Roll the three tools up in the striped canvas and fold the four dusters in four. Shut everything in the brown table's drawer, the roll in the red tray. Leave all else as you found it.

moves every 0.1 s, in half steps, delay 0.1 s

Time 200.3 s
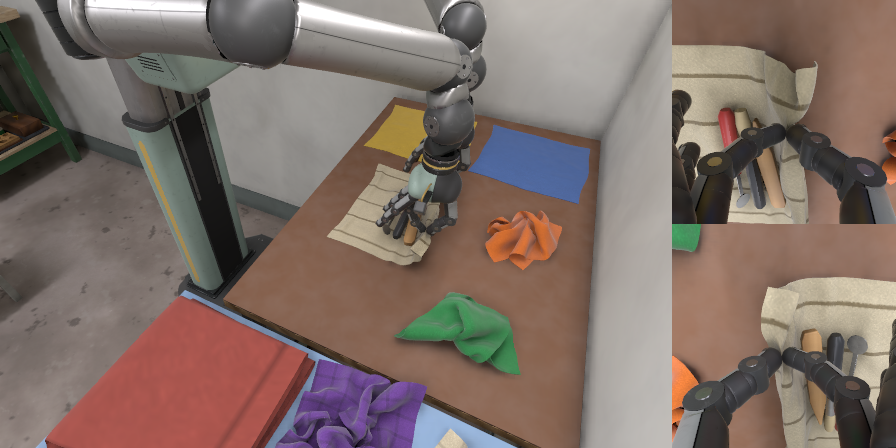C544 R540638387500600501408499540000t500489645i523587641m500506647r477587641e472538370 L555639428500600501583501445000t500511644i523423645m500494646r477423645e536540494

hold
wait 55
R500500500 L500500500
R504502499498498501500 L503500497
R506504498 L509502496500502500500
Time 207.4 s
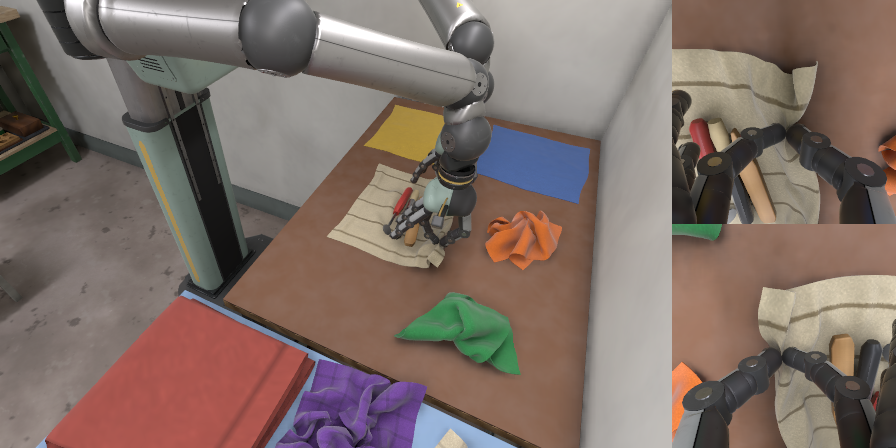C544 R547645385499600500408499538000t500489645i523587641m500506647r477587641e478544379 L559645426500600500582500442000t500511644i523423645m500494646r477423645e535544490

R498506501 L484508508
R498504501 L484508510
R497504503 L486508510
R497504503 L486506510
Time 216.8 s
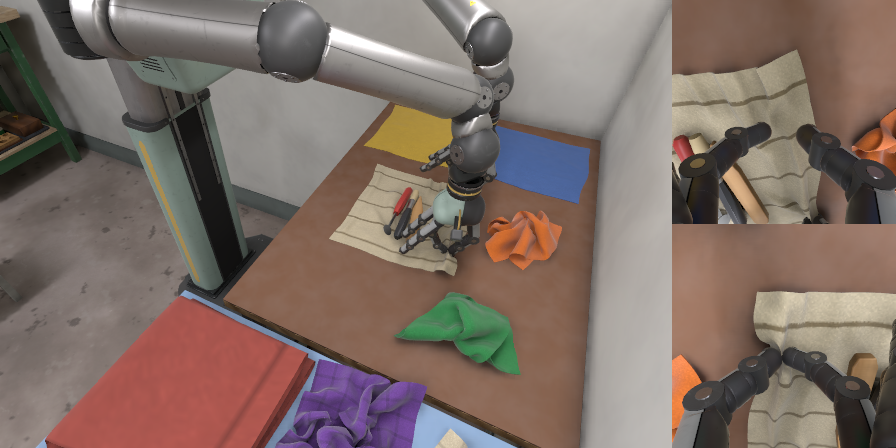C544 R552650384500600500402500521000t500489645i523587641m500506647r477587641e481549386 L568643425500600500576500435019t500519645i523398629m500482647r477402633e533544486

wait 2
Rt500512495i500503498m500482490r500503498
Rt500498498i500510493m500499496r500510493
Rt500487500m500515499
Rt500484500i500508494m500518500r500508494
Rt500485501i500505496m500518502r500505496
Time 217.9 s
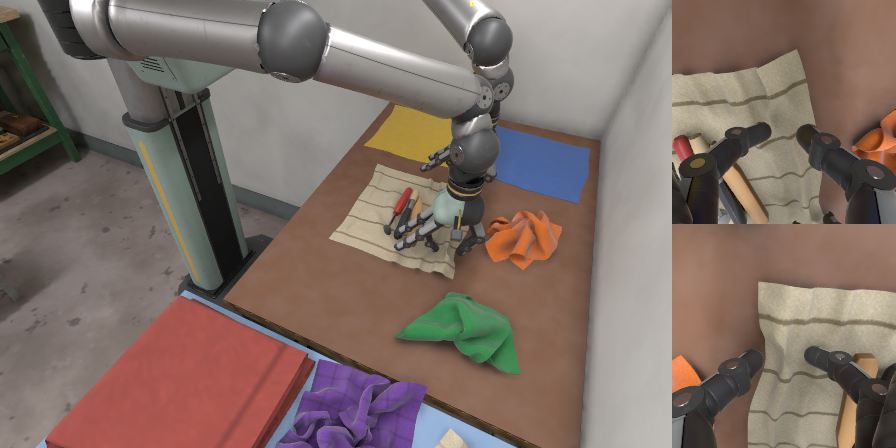C544 R552650384500600500402500521032t500474645i523597634m500524647r477597634e481549385 L568643425500600500576500435019t500519645i523398629m500482647r477402633e533544486

Ri500508493
hold
Ri500504496r500504496
Ri500502498r500504496
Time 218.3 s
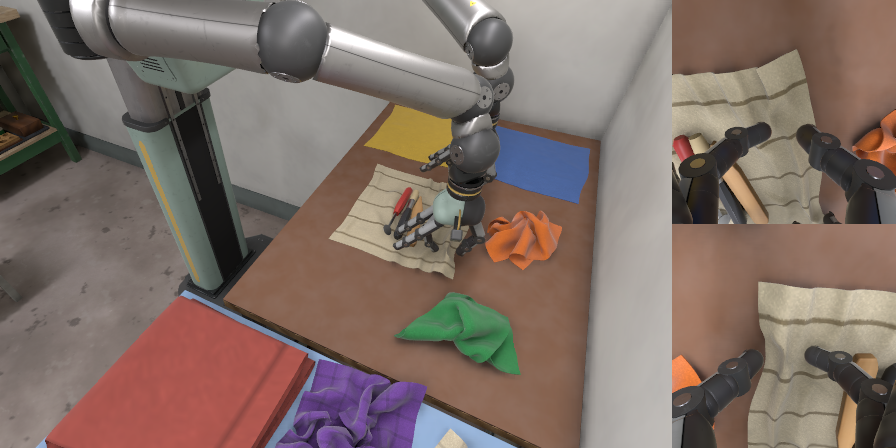C544 R552650384500600500402500521032t500474645i523601631m500524647r477599632e481549385 L568643425500600500576500435019t500519645i523398629m500482647r477402633e533544486

hold
Ri500502498r500503498 Lm500501500
R496496501i500503497 L489494505500498500500
R496492501r500504496 L478490512500496500500
R494486502r500502498 L464488520500494500500
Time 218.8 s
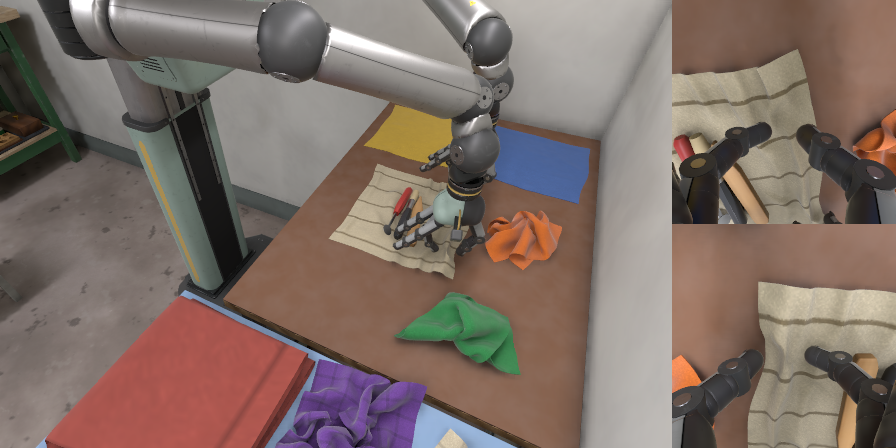C544 R552650384500600500402500521032t500474645i523600632m500524647r477600631e481549385 L568642425500600500576500435019t500519645i523398629m500483647r477402633e534544486

R495482503500502500500 L451486525500492500500
R493482504 L445486527500492500500
R493484506500502500500 L445488527500492500500e510486537
R491486506500504500500 L445494527501490502500e506478530
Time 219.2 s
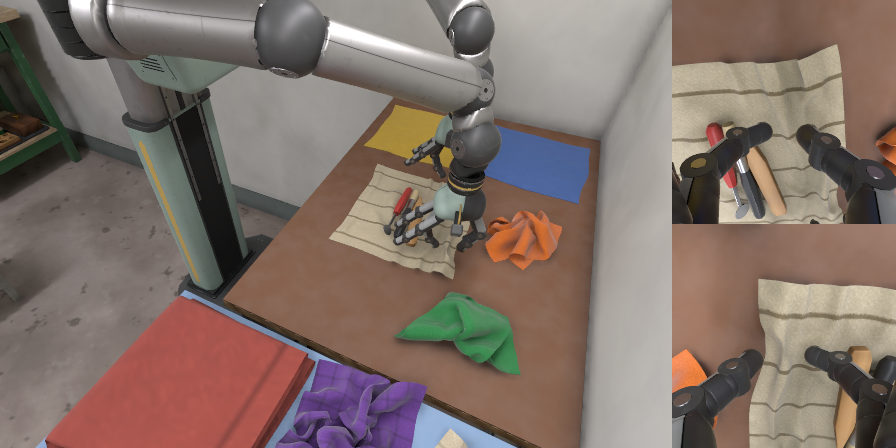C544 R552647384500600500403500522032t500474645i523600632m500524647r477602629e481547384 L558640429501600500580499439018t500519645i523398629m500483647r477402633e537541496

R490486509 L443498529501490502500
R487488512500504500500 L443500527500492500500
R484492517500504500500 L443504527500492500500
R480492520500504500500 L445504529501490502500
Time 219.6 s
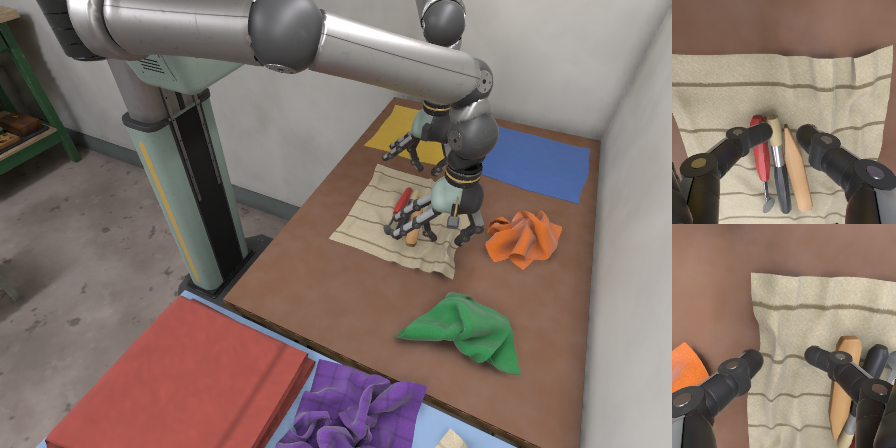C544 R550644386500600500403500525032t500474645i523600632m500524647r477603629e480545382 L546639435501600500584499445018t500519645i523398629m500483647r477402633e538538503

R481492522500504500500 L445504527501490502500
R479496522500506500500 L445508527500494500500
R477502523 L445512527500496500500
R475506523500504500500 L447518526501496502500
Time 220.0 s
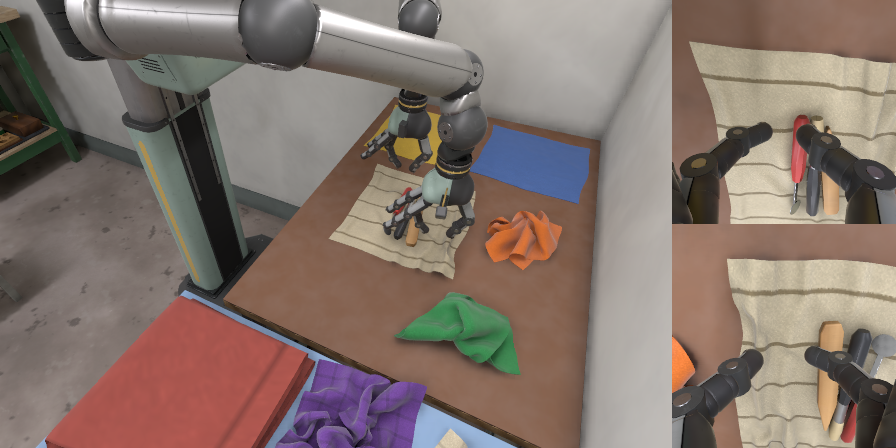C544 R547643391500600500404500528032t500474645i523600632m500524647r477603629e478543379 L535641441500600500587499451018t500519645i523398629m500483647r477402633e540540509

R475510525500504500500 L450522523500496500500
R479512522 L457522519500496500500e503512503
R484510517502502499500e498514492 L469516514e499508496
R488506509 L482508509
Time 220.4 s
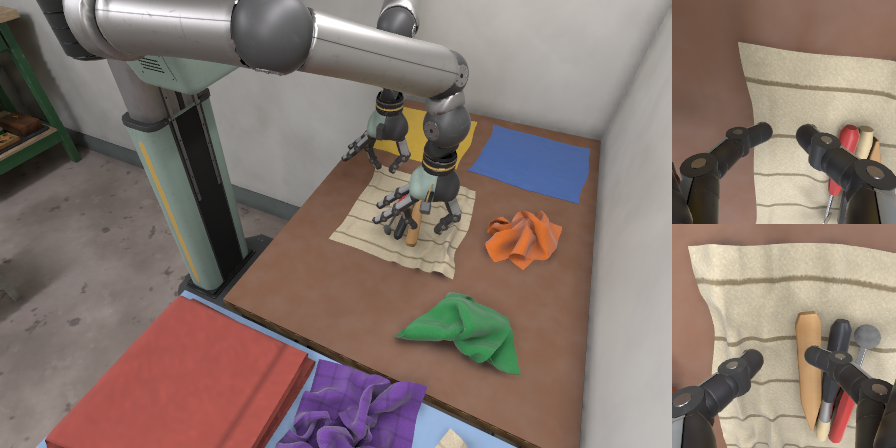C544 R542645395500600500405500531032t500474645i523600632m500524647r477603629e477543376 L524645446500600500589500454018t500519645i523398629m500483647r477402633e540543511

hold
hold
hold
hold
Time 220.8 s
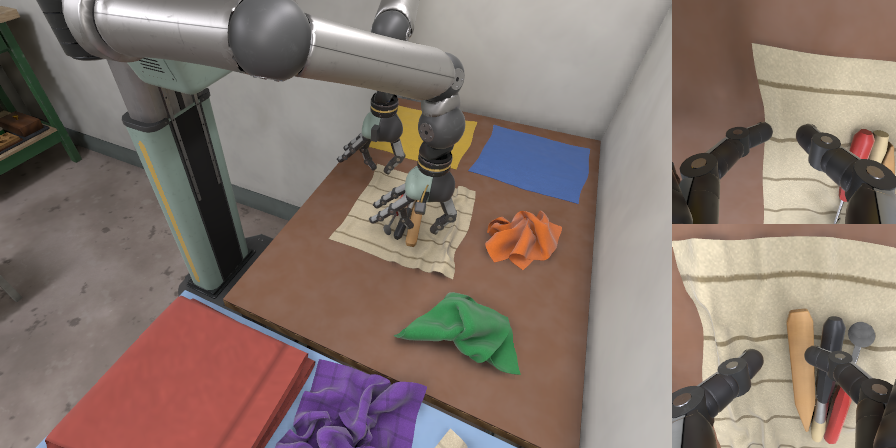C544 R541646397500600501405500531032t500474645i523600632m500524647r477603629e476544375 L522647447500600500589500454018t500519645i523398629m500483647r477402633e540544511

R498498501
hold
R500498500
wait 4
R496500501
R496504501501500502500
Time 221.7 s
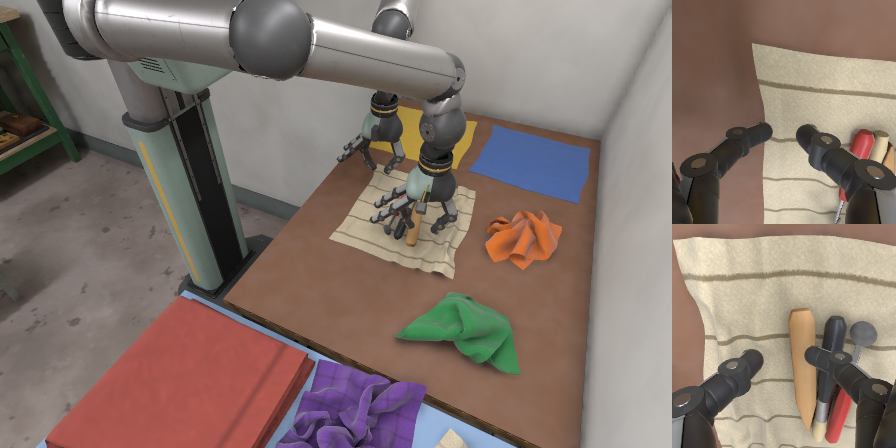C544 R541646397500600501405500531032t500474645i523600632m500524647r477603629e476544375 L522647447500600500589500454018t500519645i523398629m500483647r477402633e540544511

R494508502
R495508503501500504500
R492508502
R492508502501502502500
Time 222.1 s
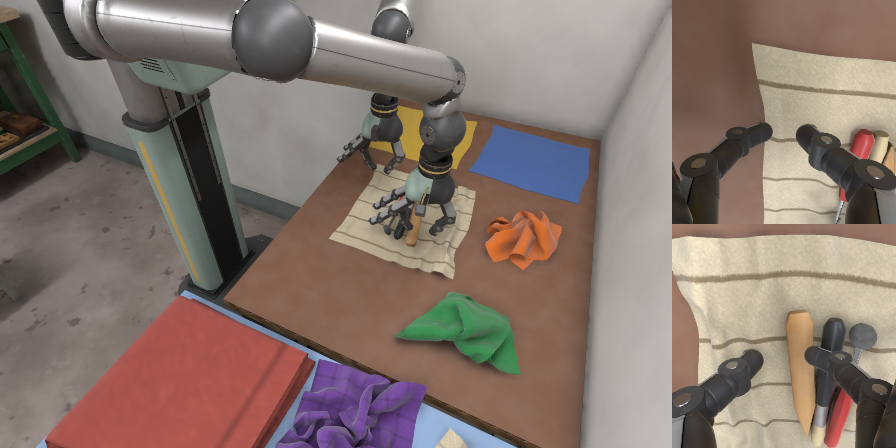C544 R541648397498600501405498531032t500474645i523600632m500524647r477603629e477546376 L522647447500600500589500454018t500519645i523398629m500483647r477402633e540544511

R492508500
R492506502
R490506503
R490506503
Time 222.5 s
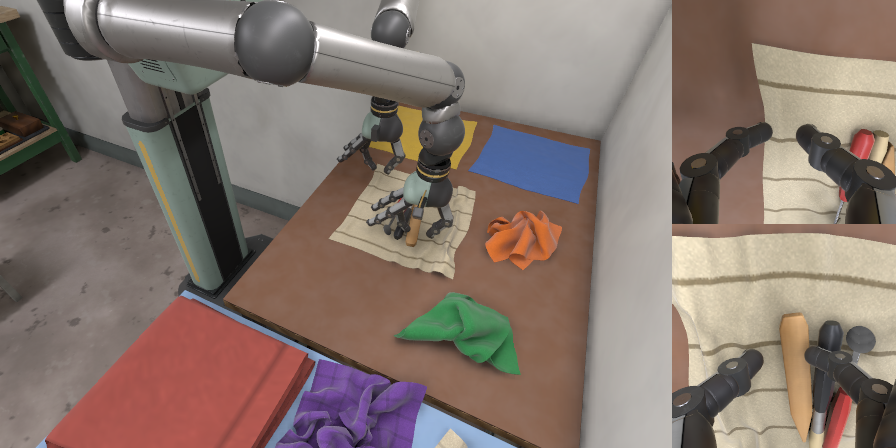C544 R539650397497600501405497532032t500474645i523600632m500524647r477603629e477547376 L522647447500600500589500454018t500519645i523398629m500483647r477402633e540544511

R491506504
hold
hold
hold
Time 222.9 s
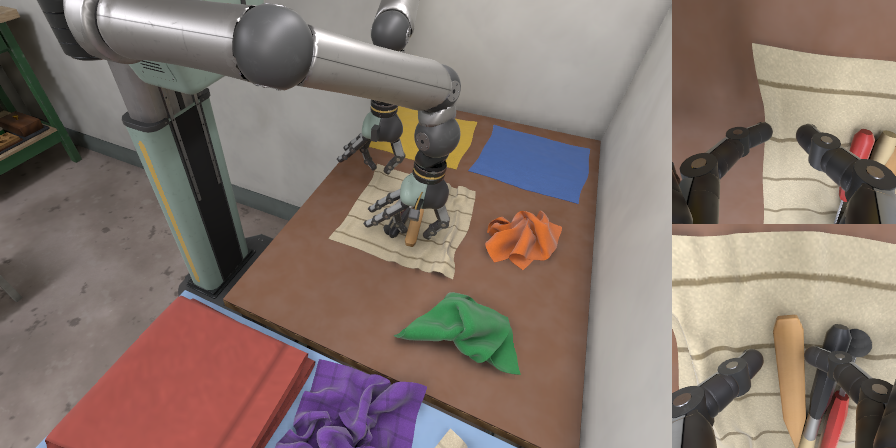C544 R538652398497600501405497532032t500474645i523600632m500524646r477603629e476548375 L522647447500600500589500454018t500519645i523398629m500483647r477402633e540544511

hold
hold
hold
R496500499
R496502499500498500500
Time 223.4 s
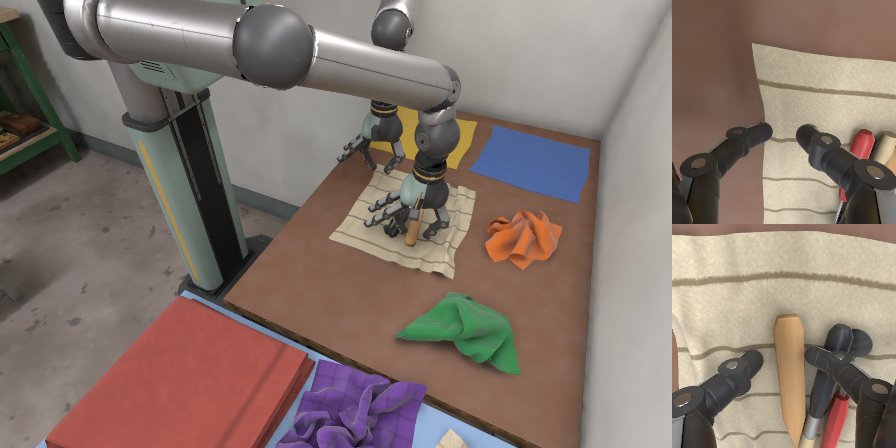C544 R538652398497600501405497532032t500474645i523600632m500524646r477603629e476548375 L522647447500600500589500454018t500519645i523398629m500483647r477402633e540544511

R496502501
R496500501
hold
hold
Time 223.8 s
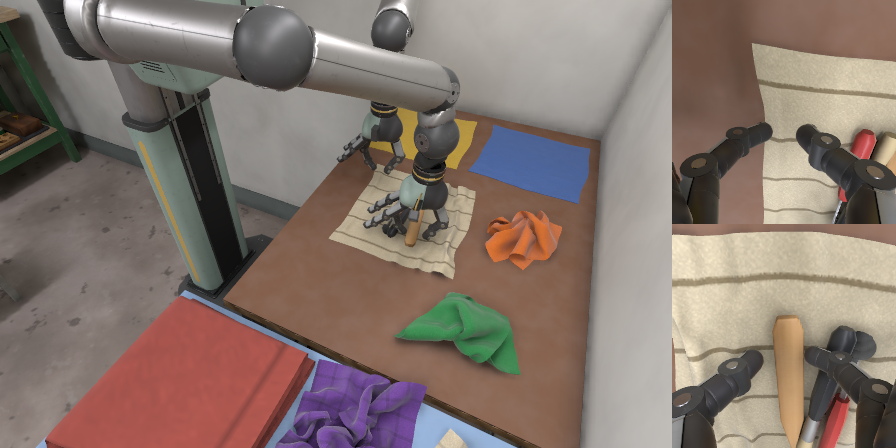C544 R538652398497600502405497531032t500474645i523600632m500524646r477603629e476548375 L522647447500600500589500454018t500519645i523398629m500483647r477402633e540544511

hold
Rt500503500i500503498m500497500
Rt500504500m500495500
Rt500504500
Rt500504500m500495500
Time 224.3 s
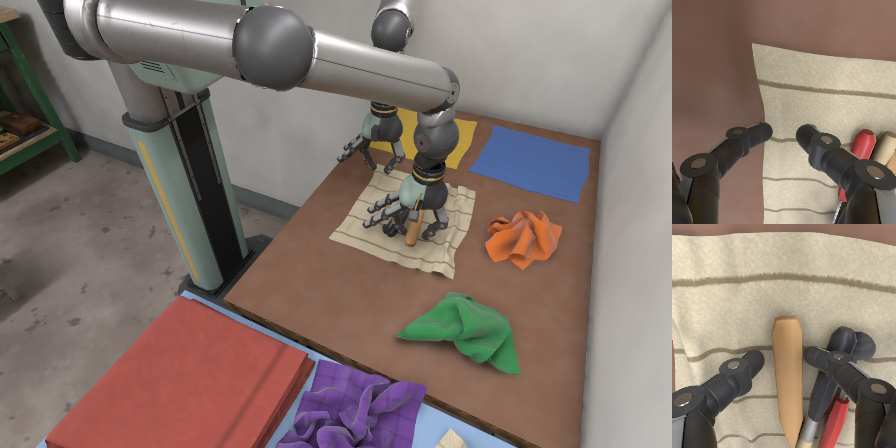C544 R538652398497600501405497531029t500476645i523601630m500522646r477603629e476548375 L522647447500600500589500454018t500519645i523398629m500483647r477402633e540544511

Rt500504500m500495500
Rt500504500m500495500
Rt500499500m500499500
Rt500503499i500499501m500494498r500499501
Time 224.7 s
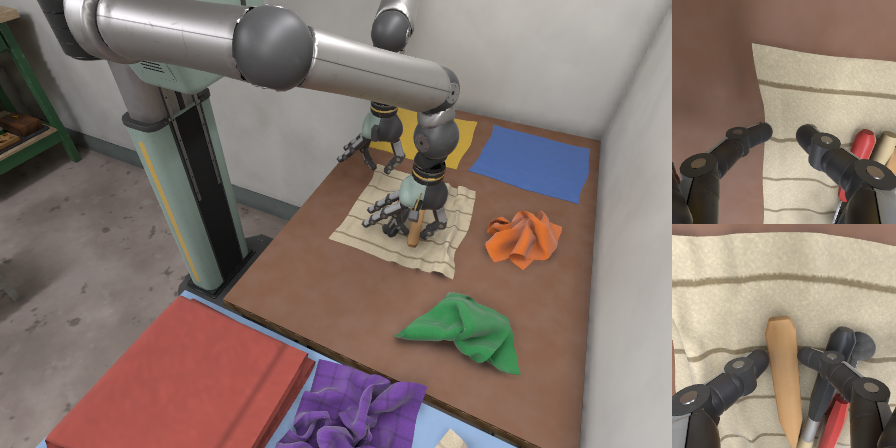C544 R538652398497600501405497531021t500479645i523602629m500518647r477603629e476548375 L522647447500600500589500454018t500519645i523398629m500483647r477402633e540544511

Rt500507497i500494505m500488495r500494505
Rt500511496m500484493
Ri500494505m500486494r500494505
Rt500511497i500494505m500486495r500494505
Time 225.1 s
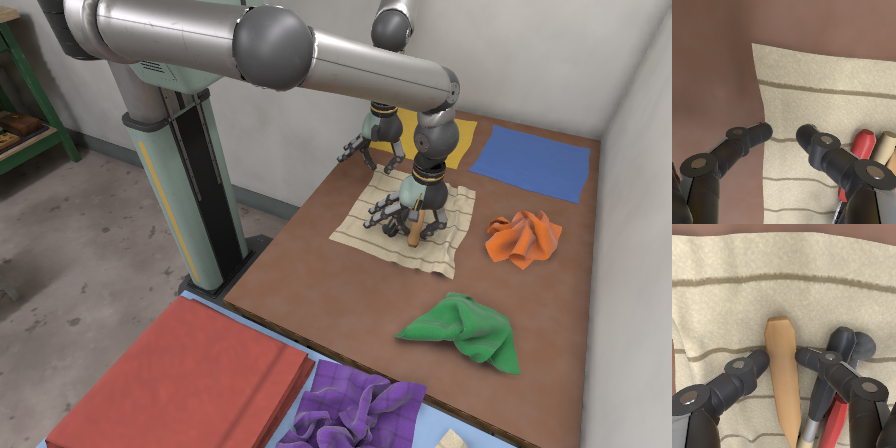C544 R538652398497600501405497531019t500480644i523599632m500516646r477599632e476548375 L522647447500600500589500454018t500519645i523398629m500483647r477402633e540544511

Ri500494505r500494505
Ri500493505r500493505
Ri500493504r500493504
Ri500496502m500485494r500496502
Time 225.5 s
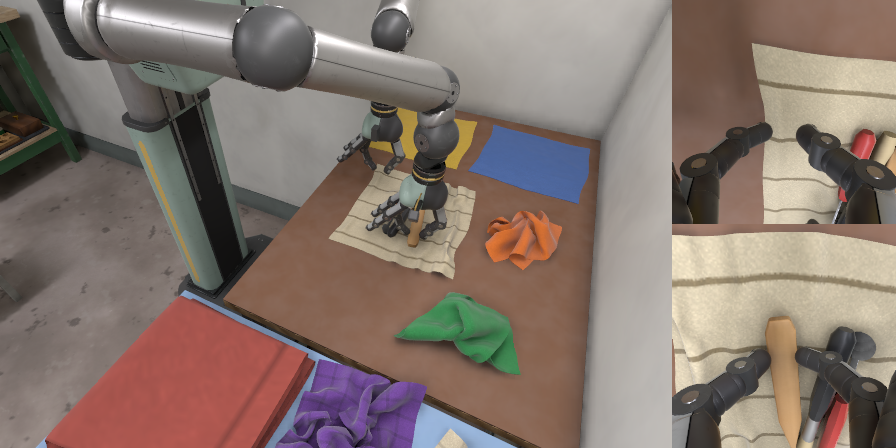C544 R538652398497600501405497531018t500481645i523592638m500517646r477592638e476548375 L522647447500600500589500454018t500519645i523398629m500483647r477402633e540544511

Ri500495503r500495503
Ri500493504r500493504
hold
hold
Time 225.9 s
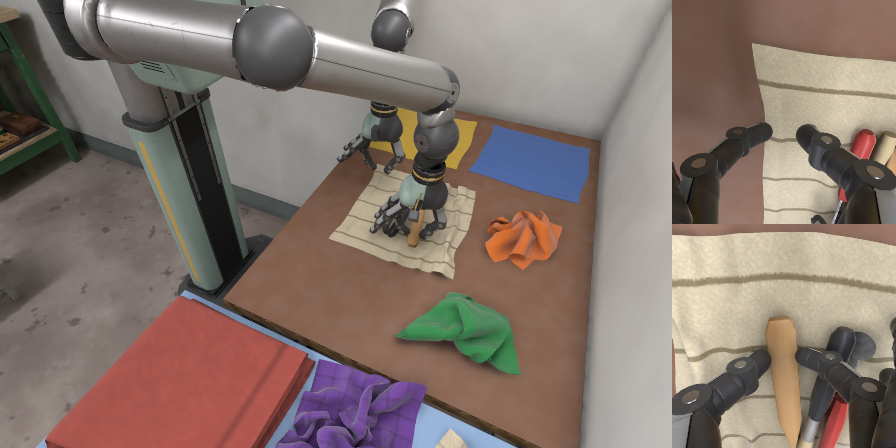C544 R538652398497600501405497531018t500481645i523584643m500517646r477584643e476548375 L522647447500600500589500454018t500519645i523398629m500483647r477402633e540544511

R498494501
R496490501
R496482501
R496478501
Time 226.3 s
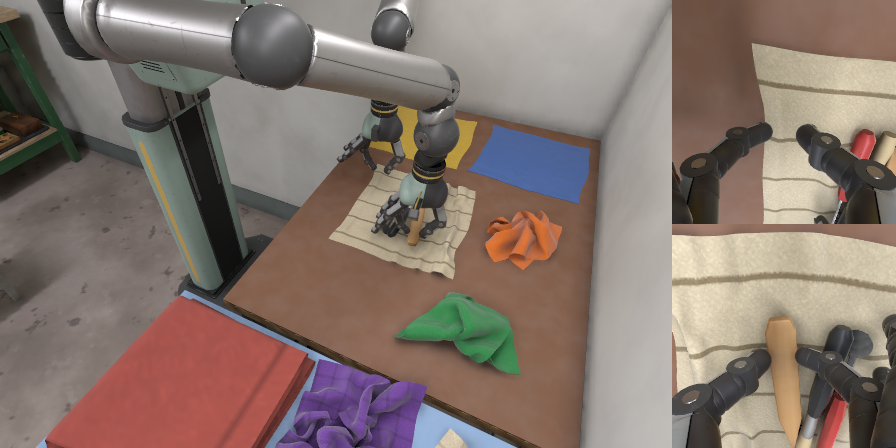C544 R538651398497600501405497531018t500481645i523581644m500517646r477581644e476547375 L522647447500600500589500454018t500519645i523398629m500483647r477402633e540544511

R495476503
R491478504498502499500t500509497i500499500m500488495r500498500
R488482503498504499500t500505499m500494499
R490488503t500495503i500522485m500509506r500522485
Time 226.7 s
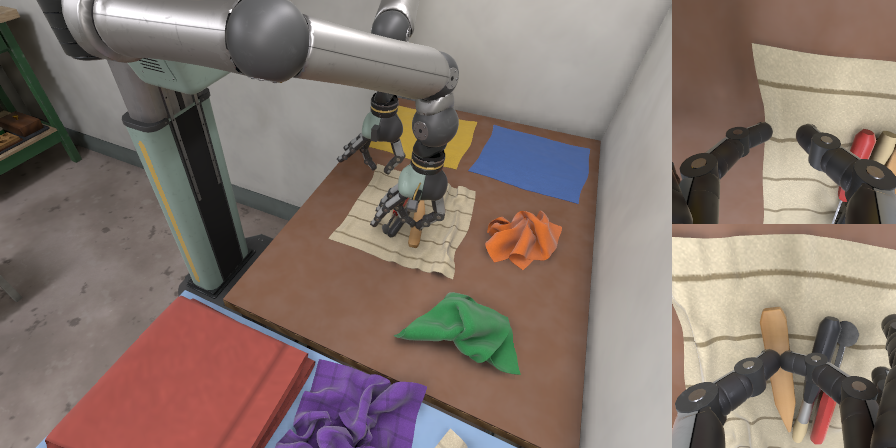C544 R537646399498600500405498532000t500489642i523580644m500504641r477580644e475544374 L522647447500600500589500454018t500519645i523398629m500483647r477402633e540544511

Rt500498503m500506505
Rt500500502m500503504
Rt500503501m500498501
Rt500504500m500496500
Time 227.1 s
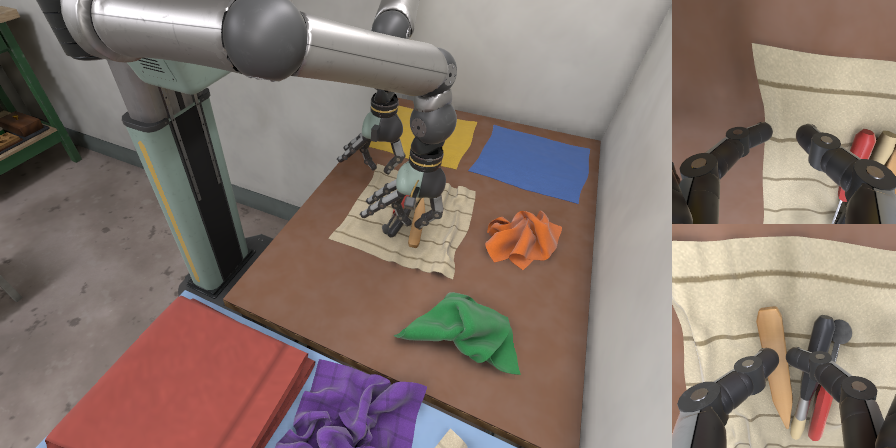C544 R536645399498600500406498533004t500487645i523601630m500509646r477601631e475543373 L522647447500600500589500454018t500519645i523398629m500483647r477402633e540544511

R498498501t500498500m500504500
R502498501499498498500t500494500m500509500
R509498502t500490500m500513500
R511500501499496498500t500488500m500513500
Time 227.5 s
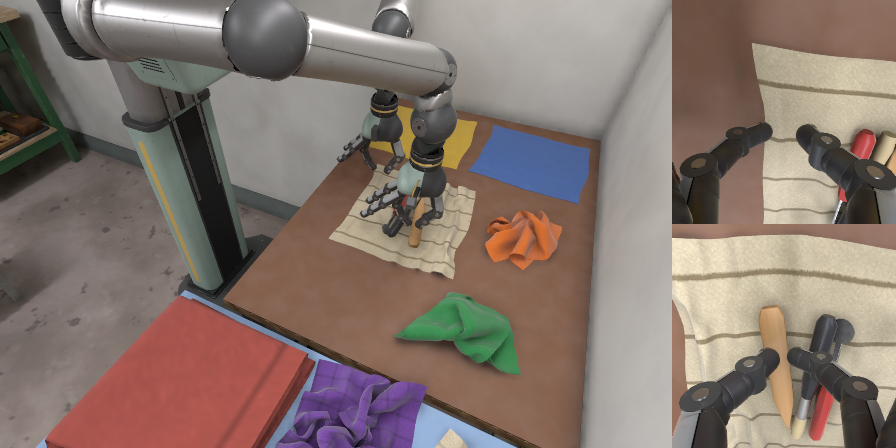C544 R537645399498600500405498532008t500486645i523602630m500512646r477602630e475544373 L522647447500600500589500454018t500519645i523398629m500483647r477402633e540544511

R509502502499496496500t500490500
R508504500m500506500
R506506500
R502510501
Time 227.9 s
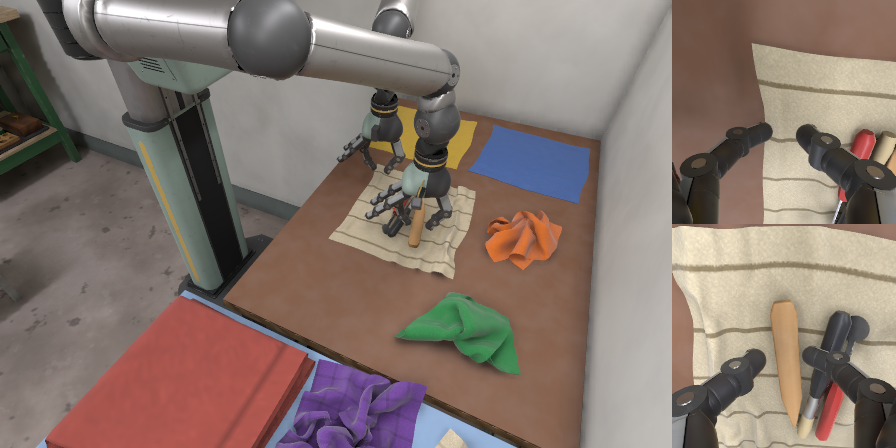C544 R540646399500600500405500530029t500476645i523602630m500523646r477602630e476544375 L522647447500600500589500454018t500519645i523398629m500483647r477402633e540544511

R501510502
R501506502
hold
hold
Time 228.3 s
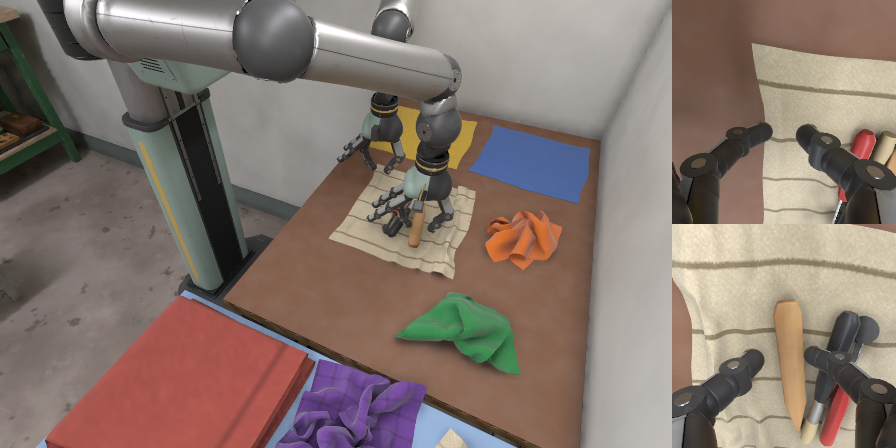C544 R540648399500600500405500530031t500475645i523602630m500524646r477602630e477546376 L522647447500600500589500454018t500519645i523398629m500483647r477402633e540544511

R496498499
hold
R498502501
R498504501
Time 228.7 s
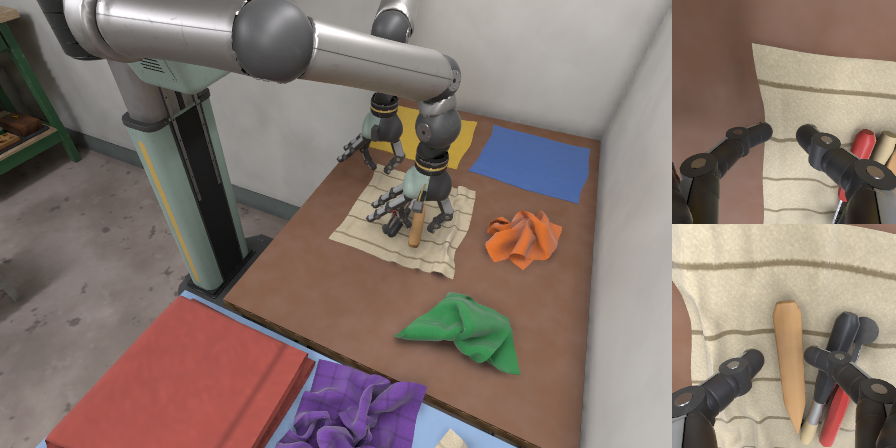C544 R540648399500600500405500530031t500475645i523602630m500524646r477602630e476546376 L522647447500600500589500454018t500519645i523398629m500483647r477402633e540544511

R496506501
R498506501
R498508501
R496508501
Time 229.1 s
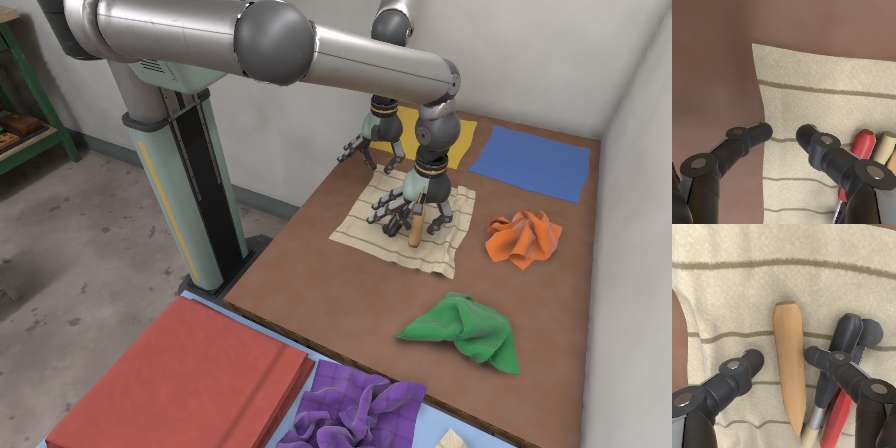C544 R540650399500600500405500530031t500475645i523602630m500524646r477602630e477547376 L522647447500600500589500454018t500519645i523398629m500483647r477402633e540544511

R496506501
R496506499
R496508499
R496506501
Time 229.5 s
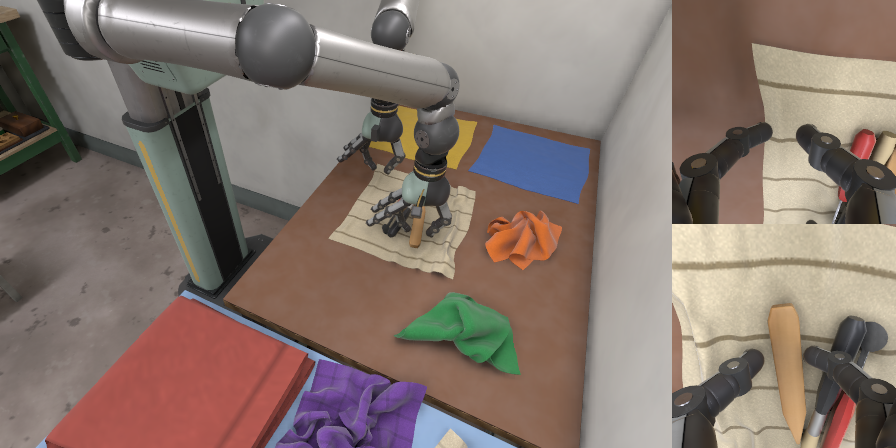C544 R540652399500600500405500530031t500475645i523602630m500524646r477602630e477548376 L522647447500600500589500454018t500519645i523398629m500483647r477402633e540544511

R498504501
hold
R498498501
hold
hold
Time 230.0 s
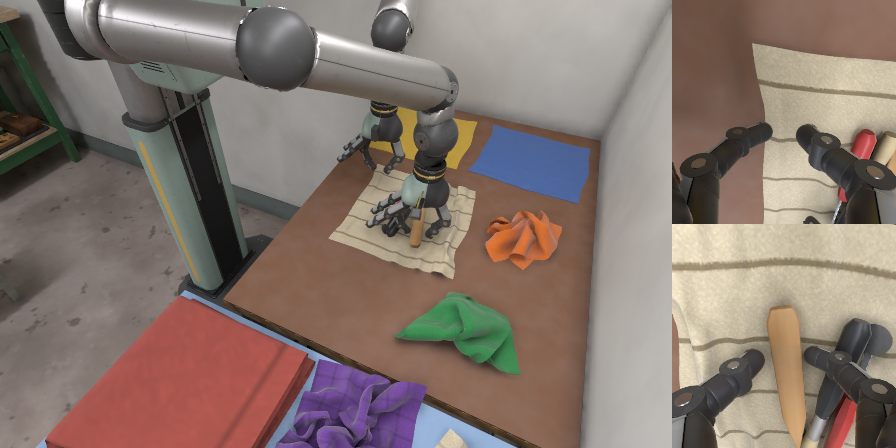C544 R540653399500600500405500530031t500475645i523602630m500524646r477602630e477549377 L522647447500600500589500454018t500519645i523398629m500483647r477402633e540544511

hold
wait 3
Rt500504500m500496500
hold
Rt500505500m500496500
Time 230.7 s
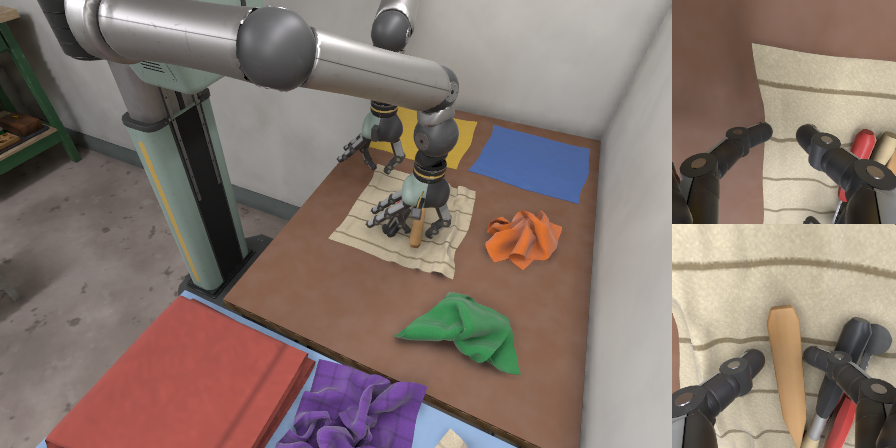C544 R540653399500600500405500530029t500476645i523602630m500522646r477602630e477549377 L522647447500600500589500454018t500519645i523398629m500483647r477402633e540544511

Rt500504500m500495500
Rt500504500
Rt500504500m500495500
Rt500502500m500496499
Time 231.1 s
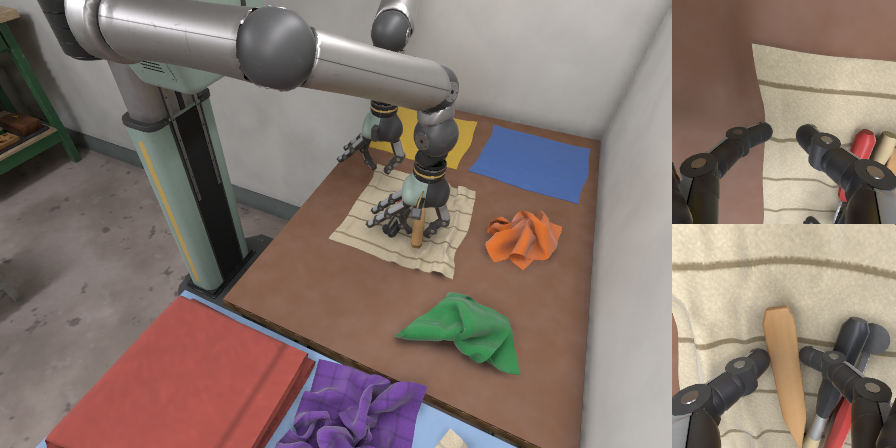C544 R540653399500600500405500530022t500480645i523602630m500519647r477602630e477549377 L522647447500600500589500454018t500519645i523398629m500483647r477402633e540544511

Rt500506498i500498502m500491497r500496503
Rt500507498i500494505m500488496r500494505
Ri500493506r500494505
Rt500507498i500493505r500494505
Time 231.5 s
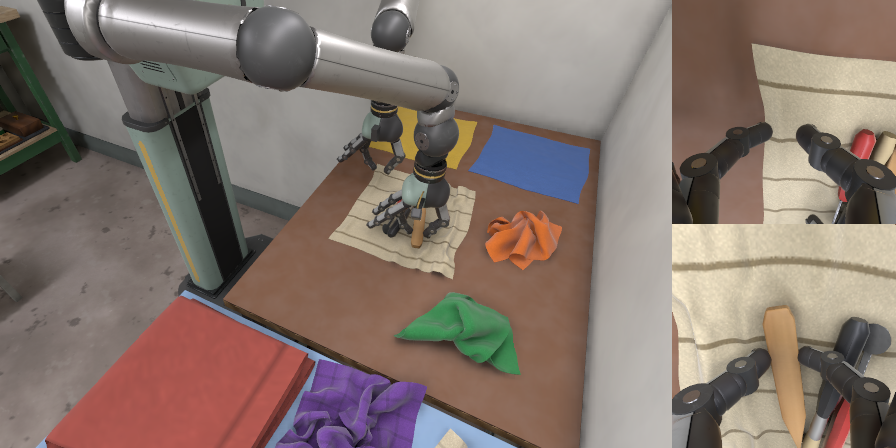C544 R540653399500600500405500530020t500481645i523599632m500518647r477598633e477549377 L522647447500600500589500454018t500519645i523398629m500483647r477402633e540544511

Ri500494505r500494505
Ri500493505r500493505
Ri500493504r500493504
hold
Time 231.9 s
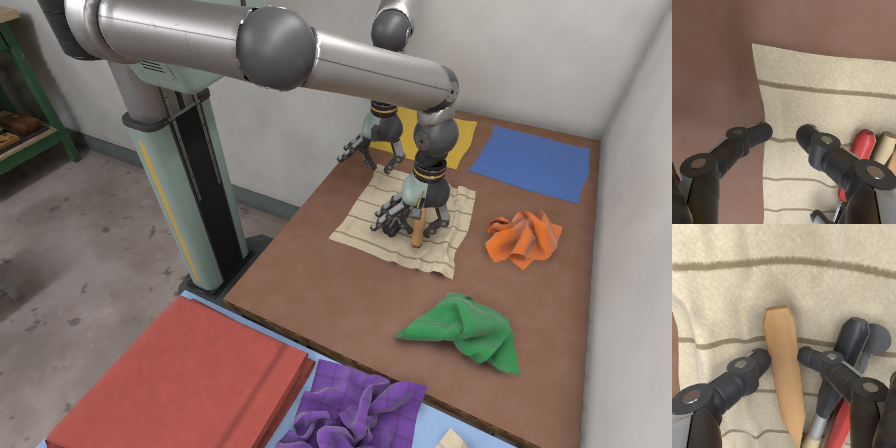C544 R540653399500600500405500530020t500481645i523592638m500518647r477591638e477548377 L522647447500600500589500454018t500519645i523398629m500483647r477402633e540544511

Ri500495503r500494503
Ri500493504r500493504
hold
Rr500493503
hold
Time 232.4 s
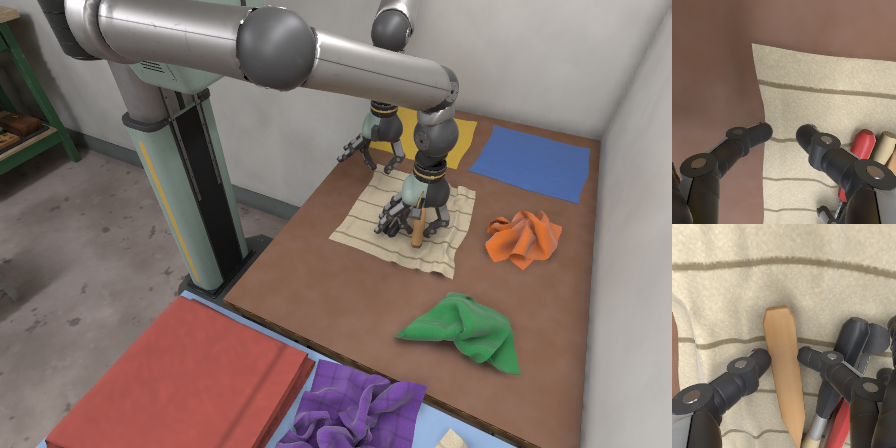C544 R540653399500600500405500530020t500481645i523583643m500518647r477582643e477548376 L522647447500600500589500454018t500519645i523398629m500483647r477402633e540544511

hold
hold
Ri500498501
hold
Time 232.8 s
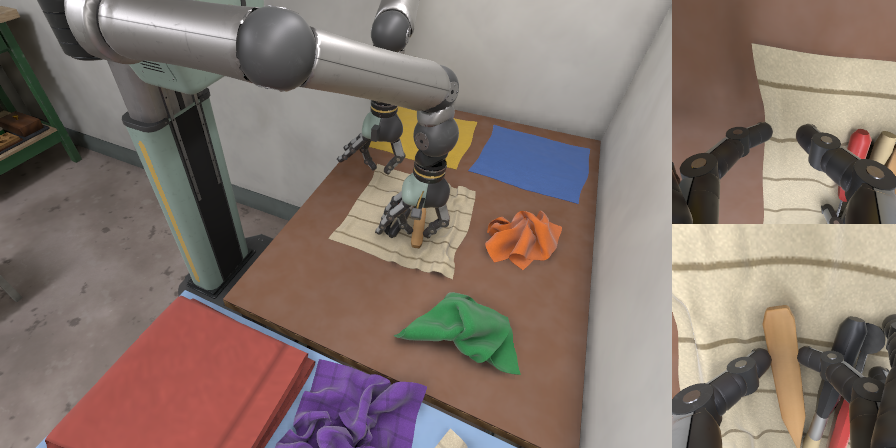C544 R540653399500600500405500530020t500481645i523581644m500518647r477578645e477548376 L522647447500600500589500454018t500519645i523398629m500483647r477402633e540544511

hold
hold
hold
hold
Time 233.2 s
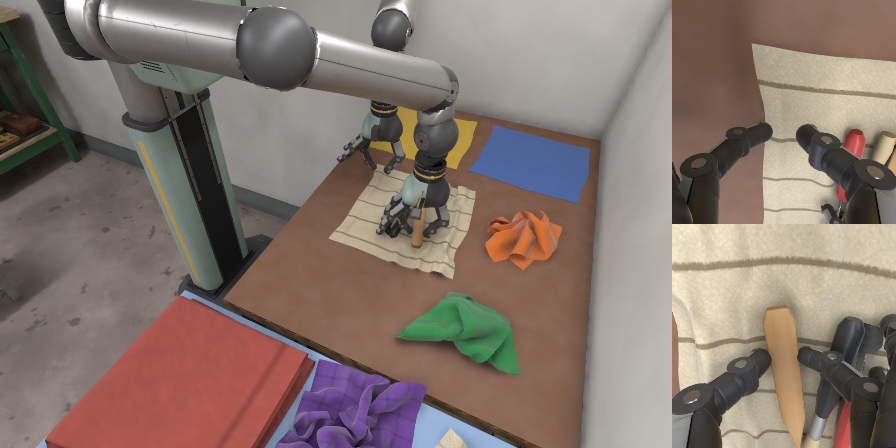C544 R540653399500600500405500530020t500481645i523580645m500518647r477578645e477548376 L522647447500600500589500454018t500519645i523398629m500483647r477402633e540544511

hold
hold
hold
hold
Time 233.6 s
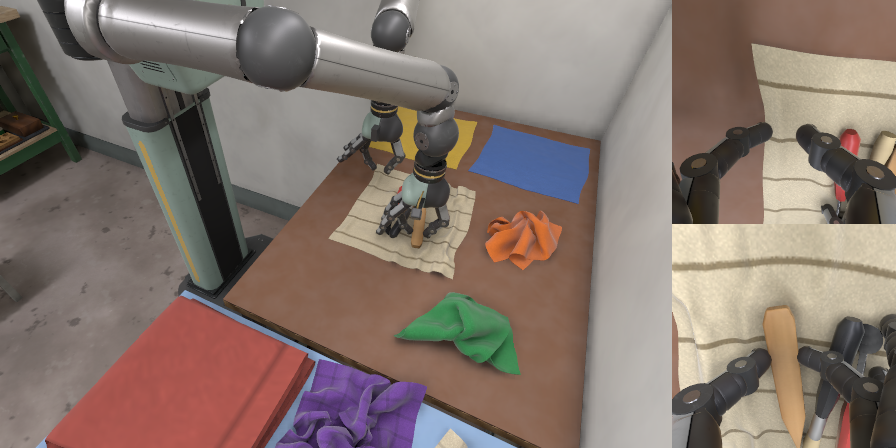C544 R540653399500600500405500530020t500481645i523579645m500518647r477578645e477548377 L522647447500600500589500454018t500519645i523398629m500483647r477402633e540544511

hold
hold
hold
hold
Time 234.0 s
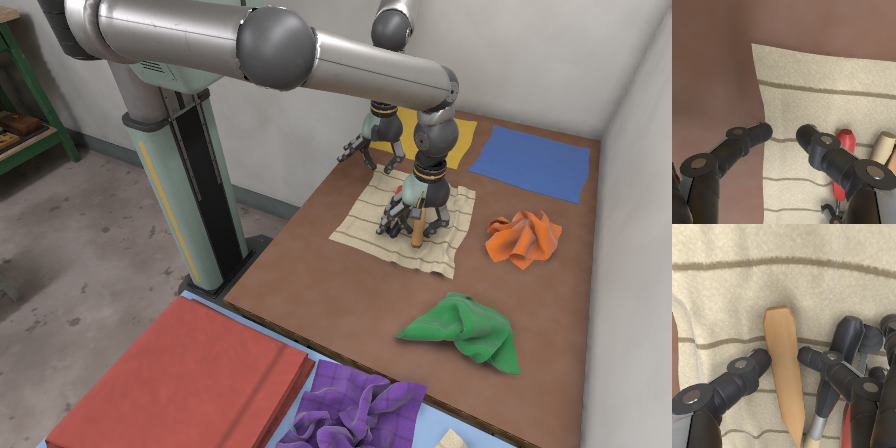C544 R540653399500600500405500530020t500481645i523579645m500518647r477578645e477548377 L522647447500600500589500454018t500519645i523398629m500483647r477402633e540544511

hold
hold
hold
hold
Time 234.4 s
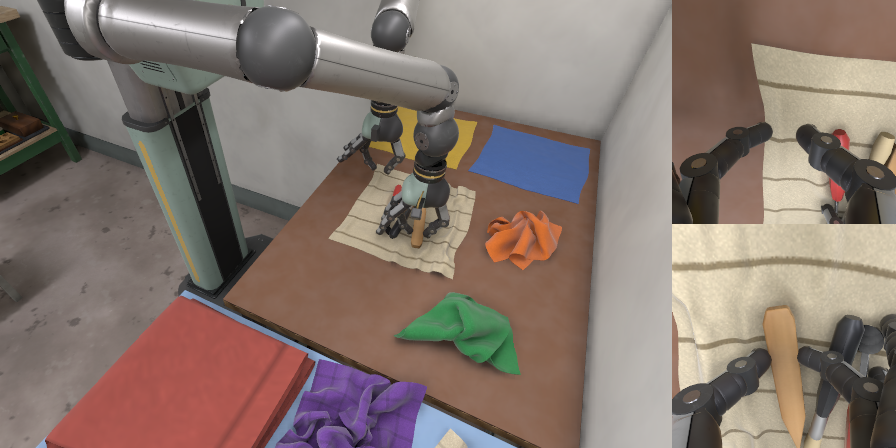C544 R540653399500600500405500530020t500481645i523579645m500518647r477578645e477548377 L522647447500600500589500454018t500519645i523398629m500483647r477402633e540544511

hold
hold
hold
R496496501
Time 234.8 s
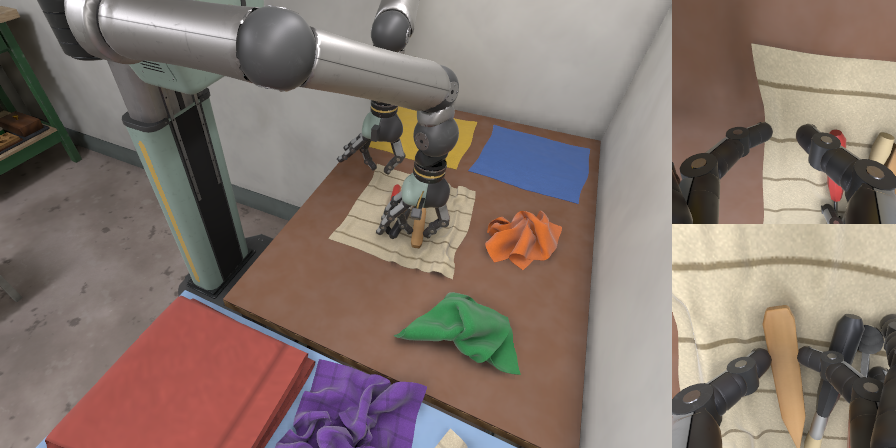C544 R540653399500600500405500530020t500481645i523579645m500518647r477578645e477548377 L522647447500600500589500454018t500519645i523398629m500483647r477402633e540544511

R496490501
R498486499
R498482499
R496480501
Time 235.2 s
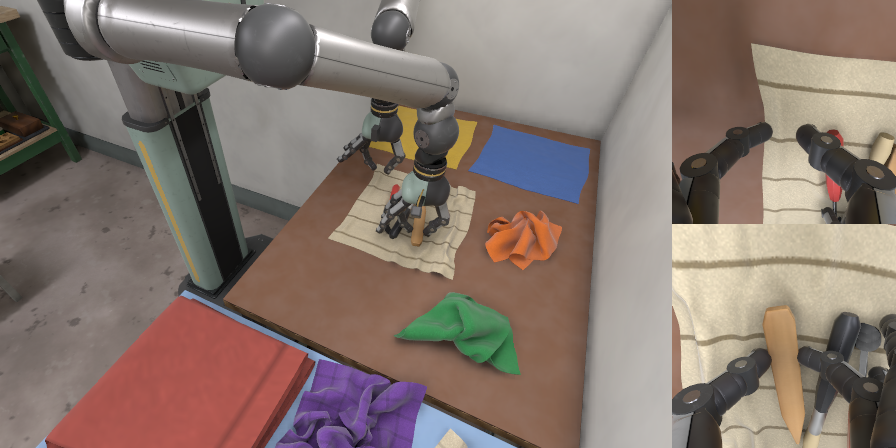C544 R540651399500600500405500530019t500481645i523579645m500518647r477578645e477548376 L522647447500600500589500454018t500519645i523398629m500483647r477402633e540544511

R497480503
R495482503500502500500
R493484504500504500500
R491486504500504500500
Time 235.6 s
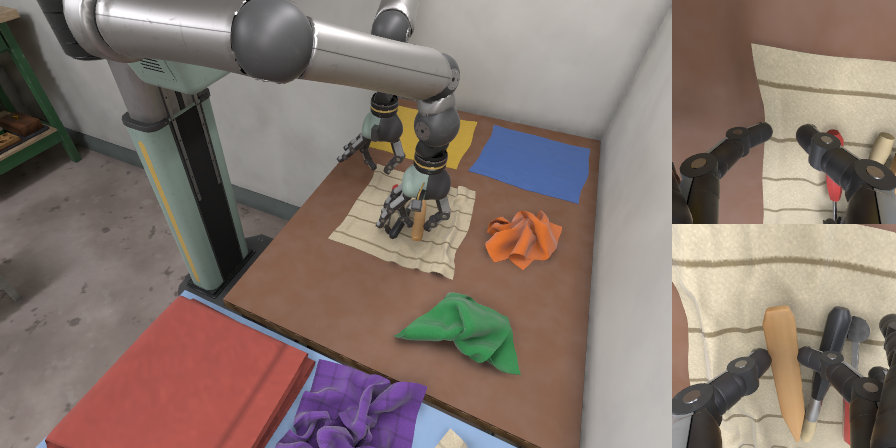C544 R540647400500600500405500531019t500481645i523579645m500518647r477578645e476545375 L522647447500600500589500454018t500519645i523398629m500483647r477402633e540544511

R489488505500504500500
R487490505500506500500
R487494505502506499500
R487496507502506499500
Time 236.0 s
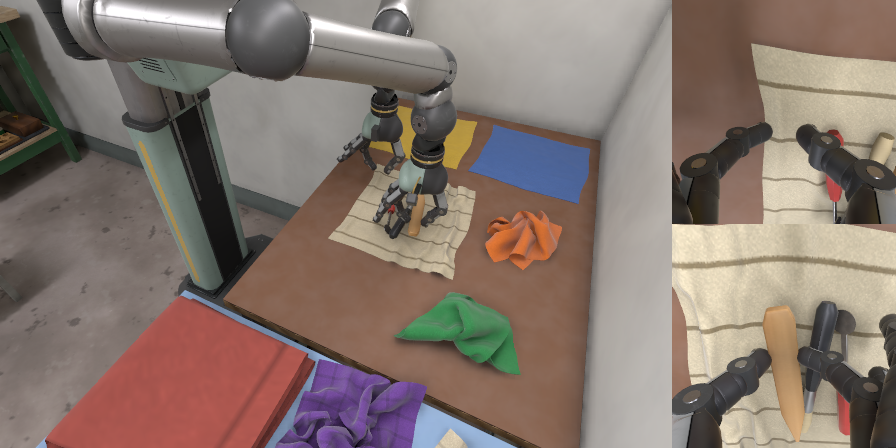C544 R538645401500600500406500535019t500481645i523579645m500518647r477578645e475544374 L522647447500600500589500454018t500519645i523398629m500483647r477402633e540544511

R487496507500506500500
R487496507500506500500
R487496505500506500500
R485498506501506502500
